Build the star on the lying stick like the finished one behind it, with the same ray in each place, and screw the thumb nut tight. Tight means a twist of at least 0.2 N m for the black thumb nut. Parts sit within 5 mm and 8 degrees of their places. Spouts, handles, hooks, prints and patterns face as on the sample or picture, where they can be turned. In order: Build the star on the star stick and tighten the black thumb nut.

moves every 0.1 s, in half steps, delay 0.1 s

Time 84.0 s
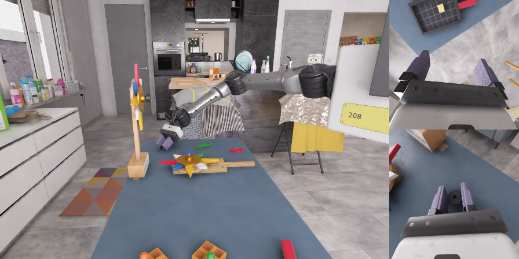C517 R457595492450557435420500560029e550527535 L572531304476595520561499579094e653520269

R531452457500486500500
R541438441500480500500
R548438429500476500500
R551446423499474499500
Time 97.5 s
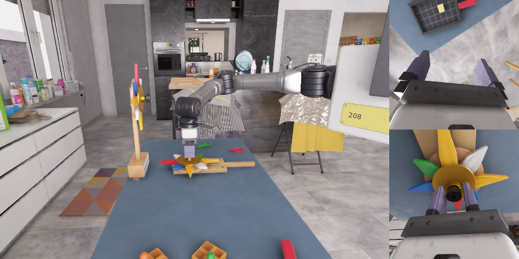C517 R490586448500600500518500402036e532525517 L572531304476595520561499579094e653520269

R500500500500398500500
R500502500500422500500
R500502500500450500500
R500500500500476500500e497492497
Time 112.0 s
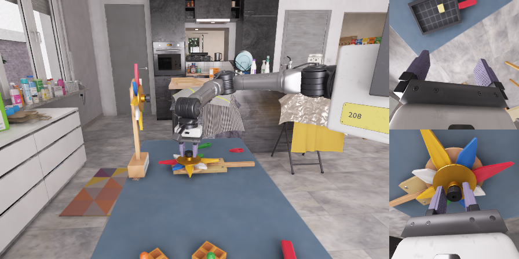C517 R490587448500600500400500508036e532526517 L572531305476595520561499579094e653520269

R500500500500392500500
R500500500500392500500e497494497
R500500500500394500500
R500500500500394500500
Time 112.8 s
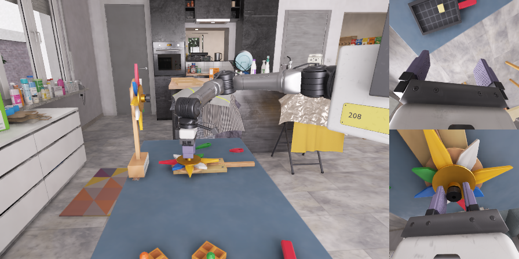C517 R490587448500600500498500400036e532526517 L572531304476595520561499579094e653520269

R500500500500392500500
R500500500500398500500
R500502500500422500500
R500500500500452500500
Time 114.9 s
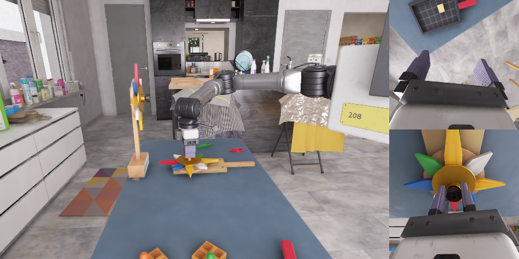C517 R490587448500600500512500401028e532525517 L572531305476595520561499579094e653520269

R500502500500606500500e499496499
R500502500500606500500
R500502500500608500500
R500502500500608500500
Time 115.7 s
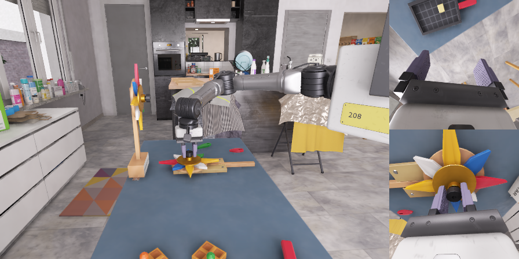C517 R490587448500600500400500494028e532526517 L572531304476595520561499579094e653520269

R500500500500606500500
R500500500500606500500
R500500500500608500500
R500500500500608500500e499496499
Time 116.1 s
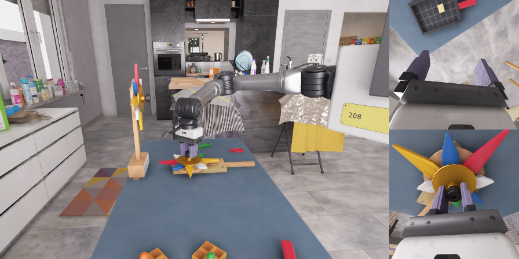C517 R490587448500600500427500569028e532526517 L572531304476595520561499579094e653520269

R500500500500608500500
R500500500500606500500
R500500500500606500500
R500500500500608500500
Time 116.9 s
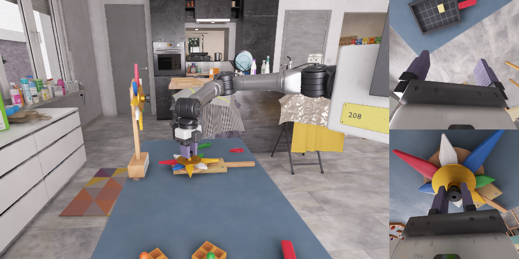C517 R490587448500600500573500568028e532527517 L572531305476595520561499579094e653520269

R500500500500608500500
R500500500500608500500
R500500500500600500500
R500500500500562500500
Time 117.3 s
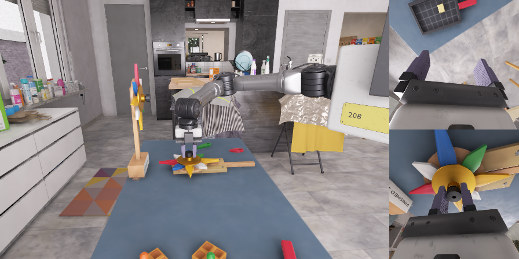C517 R490587448501600500599499486028e532528517 L572531305476595520561499579094e653520269

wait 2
R499500499500502500500
R499500499500502500510
R500500500500502500507
hold
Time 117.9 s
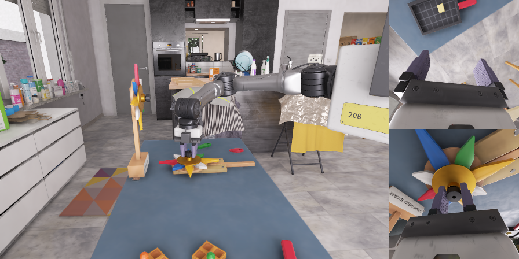C517 R490587448501600500597499477028e532528517 L572531305476595520561499579094e653520269

hold
R500500500500494500500
R500500500500456500500e497494497
R500500500500414500500
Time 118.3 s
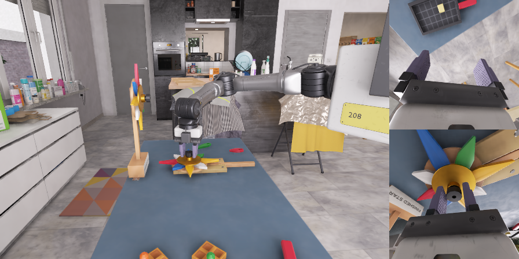C517 R490587448501600500598499483035e532528517 L572531304476595520561499579094e653520269

R499498499499396501500
R500500500500394500500
R501500501500394500500
R500500500500394500500e499494499
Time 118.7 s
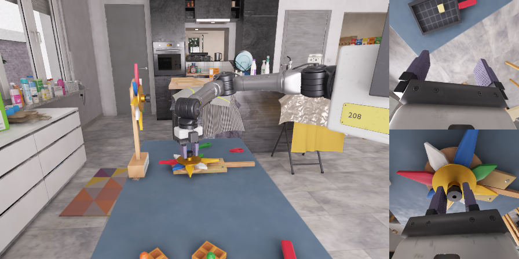C517 R490587448500600500582499557035e532527517 L572531305476595520561499579094e653520269

R500500500500392500500
R500500500500392500500
R500500500500394500500
R500500500500394500500
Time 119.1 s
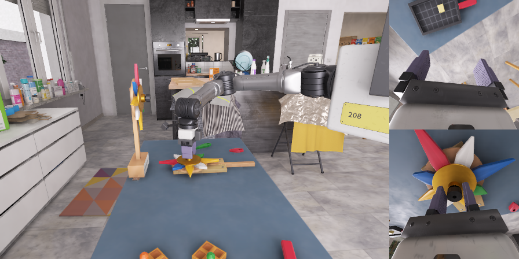C517 R490587448500600500515500599035e532527517 L572531304476595520561499579094e653520269

R500500500500394500500e499496499
R500500500500392500500
R500500500499392501500
R500500500500398500500
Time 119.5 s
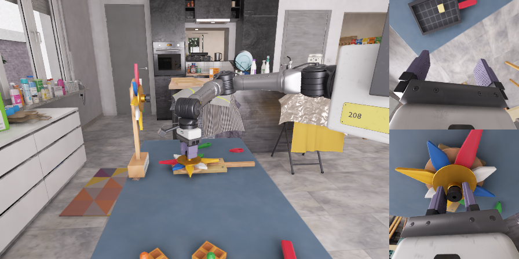C517 R490587448500600500430500572035e532526517 L572531304476595520561499579094e653520269

R500500500500424500500
R500500500500452500500
R500500500500476500500
hold
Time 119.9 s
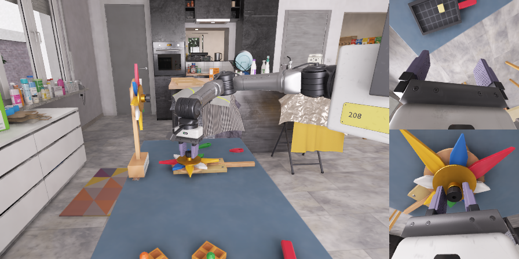C517 R490587448500600500408500539035e532527517 L572531304476595520561499579094e653520269

hold
R499500501
R500500503500500500490
R500500503
hold
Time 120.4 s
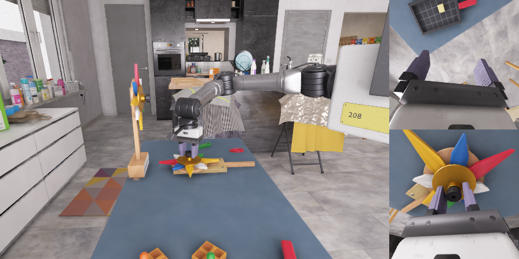C517 R490587448500600500407500537035e532527517 L572531304476595520561499579094e653520269

hold
hold
hold
R500500500500504500495
R500500500500516500500e497494497
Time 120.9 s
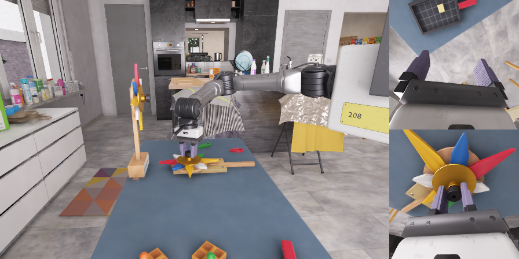C517 R490587448500600500407500537029e532527517 L572531304476595520561499579094e653520269

R500502500500534500500
R500502500500560500500
R500502500500580500500
R500500500500586500500
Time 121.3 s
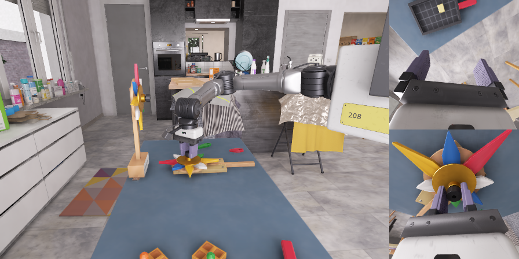C517 R490587448500600500424500565030e532526517 L572531305476595520561499579094e653520269

R500500500500580500500
R500500500500552500500
hold
hold
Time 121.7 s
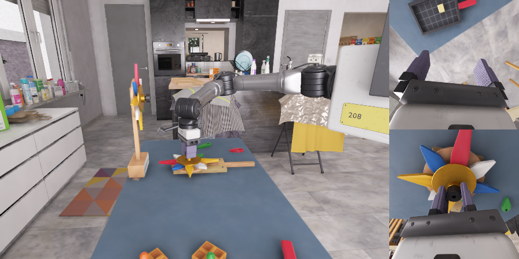C517 R490587448500600500461500592029e532527517 L572531305476595520561499579094e653520269

hold
R499500501500504500511
hold
hold
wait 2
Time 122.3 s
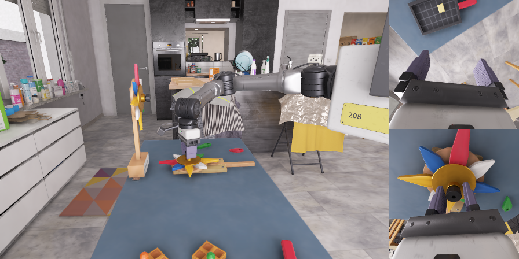C517 R490587448500600500462500593040e532527517 L572531305476595520561499579094e653520269

hold
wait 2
R500490500500500500530
R501478499
R501458499
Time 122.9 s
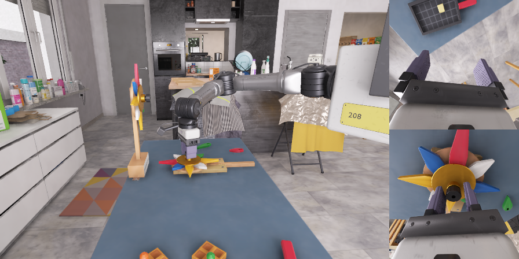C517 R490586448500600500462500593040e532527517 L572531304476595520561499579094e653520269

R506442500
R520430503500496500500e510474516
R538428505500492500500
R559436507500490500500
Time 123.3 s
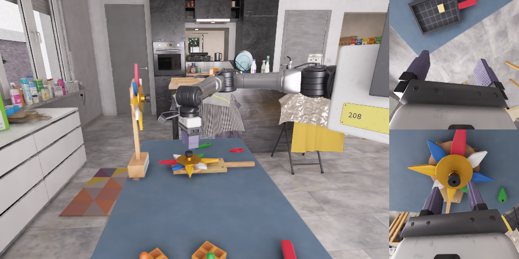C517 R492574449500600500461500592057e533523519 L572531304476595520561499579094e653520269

R573448507500488500500
R576466510500488500500
R572484508501488499500
R552496505501490499500
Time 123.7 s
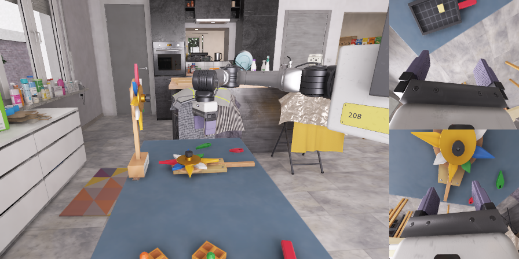C517 R507563450499600500454500589070e539520526 L572531304476595520561499579094e653520269

R531500501
R514500500499498499500
hold
hold
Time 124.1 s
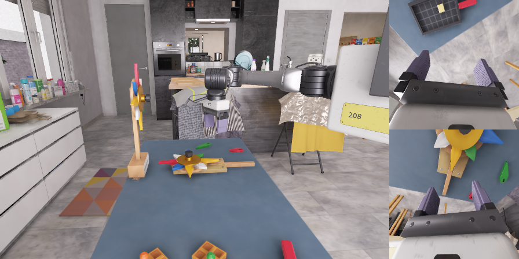C517 R515562451500600500449500586070e542520528 L572531304476595520561499579094e653520269

hold
hold
hold
hold
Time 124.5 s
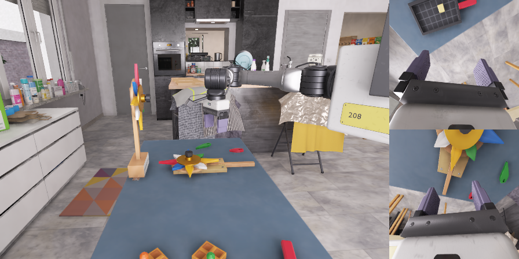C517 R515562451500600500449500586070e542520528 L572531304476595520561499579094e653520269

hold
hold
hold
hold
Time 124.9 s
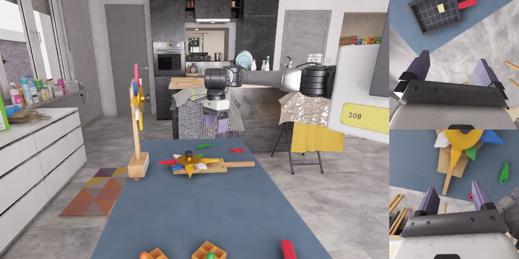C517 R515562451500600500449500586070e542520528 L572531304476595520561499579094e653520269

done
